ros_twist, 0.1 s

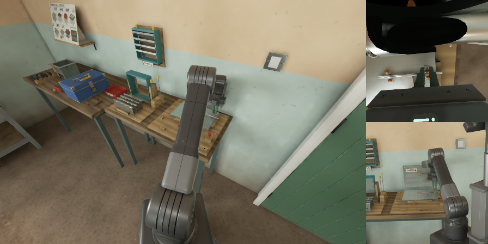R 687 -335 56, 0 0 -100, -63 -78 0, 10. Base. Camera -85 -13 698, 73 -10 -68, -13 -99 0

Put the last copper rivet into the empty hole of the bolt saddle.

twist: {linear: {x: -0.011, y: 0.007, z: -0.030}, angular: {x: 0.00, y: 0.00, z: 0.00}}
gripper: {position: 0.000}
cmd_vel: {linear: {x: 0.000, y: 0.000}, angular: {z: 0.00}}
